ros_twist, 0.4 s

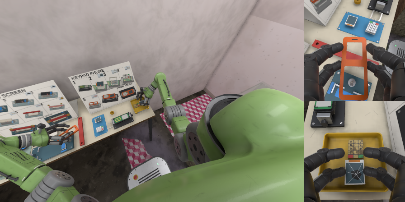R 565 -155 41, 0 70 -72, 100 0 0, 27, tips 18 -22 130, 18 21 131, -18 22 131, -18 -23 131. L 509 329 110, 24 -65 -72, -94 -34 0, 37, tips 18 27 147, 18 -27 147, -18 -29 147, -18 29 147. Base. Camera 99 -32 716, 52 -26 -81, -45 -89 0

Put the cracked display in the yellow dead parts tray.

right_twist: {linear: {x: 0.000, y: 0.000, z: -0.042}, angular: {x: 0.00, y: 0.00, z: 0.00}}
right_gripper: {position: 0.043}
right_thumb: {thumb_x: 0.000, thumb_y: -0.020, thumb_z: 0.002}
right_index: {index_x: 0.000, index_y: 0.019, index_z: 0.000}
right_middle: {middle_x: 0.000, middle_y: 0.024, middle_z: -0.001}
right_ring: {ring_x: 0.000, ring_y: -0.026, ring_z: 0.001}
left_twist: {linear: {x: 0.000, y: 0.000, z: 0.000}, angular: {x: 0.00, y: 0.00, z: 0.00}}
left_gripper: {position: 0.038}
left_thumb: {thumb_x: 0.000, thumb_y: 0.000, thumb_z: 0.000}
left_index: {index_x: 0.000, index_y: 0.000, index_z: 0.000}
left_middle: {middle_x: 0.000, middle_y: 0.000, middle_z: 0.000}
left_ring: {ring_x: 0.000, ring_y: 0.000, ring_z: 0.000}
cmd_vel: {linear: {x: 0.000, y: 0.000}, angular: {z: 0.000}}
